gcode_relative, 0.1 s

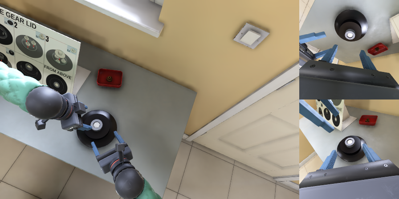R 600 3 134, 36 77 -52, 91 -42 0, 80. L 612 104 184, 35 -25 -90, 59 80 1, 70. Camera 471 -118 905, 44 10 -89, 57 -80 18

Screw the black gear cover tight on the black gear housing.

M2
